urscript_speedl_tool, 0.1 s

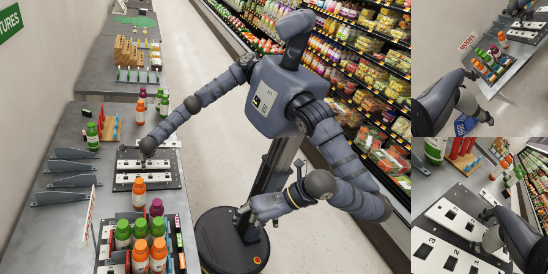R -168 878 927, 0 100 0, -20 0 98, 50, tips 15 14 124, 24 79 125, 7 79 125, -10 43 56, -22 42 51. L 244 604 448, 0 100 0, 100 0 -6, 96, tips 15 12 123, 23 -106 124, 6 -106 125, -10 -40 66, -21 -39 59. Base. Camera 921, 9 59 80, 99 -16 0

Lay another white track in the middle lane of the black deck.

speedl(in_tool([0.000, 0.001, 0.022, 0.00, 0.00, 0.00]), a=5) # right
rq_move(163) # right
set_thumb([0.000, 0.000, 0.000]) # right
set_index([0.000, 0.000, 0.000]) # right
set_middle([0.000, 0.000, 0.000]) # right
set_ring([0.000, 0.000, 0.000]) # right
set_little([0.000, 0.000, 0.000]) # right
speedl(in_tool([0.000, 0.000, 0.000, 0.00, 0.00, 0.00]), a=5) # left
rq_move(0) # left
set_thumb([0.000, 0.000, 0.000]) # left
set_index([0.000, 0.000, 0.000]) # left
set_middle([0.000, 0.000, 0.000]) # left
set_ring([0.000, 0.000, 0.000]) # left
set_little([0.000, 0.000, 0.000]) # left
set_base([0.000, 0.000, 0.00])
